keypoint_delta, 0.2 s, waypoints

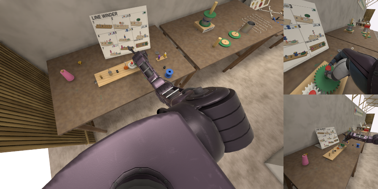R -20 583 579, -38 83 42, 74 0 67, 5, tips 13 25 104, 13 49 105, 6 38 53, -8 35 48, -18 34 44. Base. Head -30 66. Camera 670, 0 91 41, 100 0 0

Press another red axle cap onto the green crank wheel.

R500501500504500504496500496t502516495i503485494m500500500r500500500l500500500 B500500500
